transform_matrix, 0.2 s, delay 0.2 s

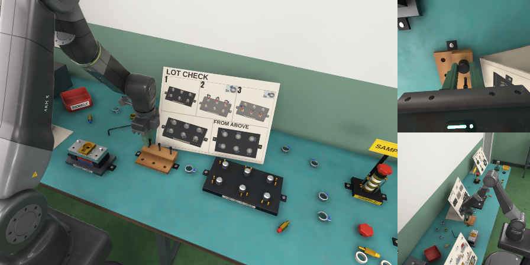R 516 -43 66, 0 0 -100, 100 1 0, 21. Base. Camera -40 -415 716, 70 23 -68, 36 -93 5
matrix: -0.010 1.000 -0.001 0.516 1.000 0.010 0.000 -0.043 0.000 -0.001 -1.000 0.066; gripper: 0.021
base: 0.000 0.000 0.000

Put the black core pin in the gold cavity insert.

matrix: -0.010 1.000 0.000 0.500 1.000 0.010 0.001 -0.020 0.001 0.000 -1.000 0.117; gripper: 0.000
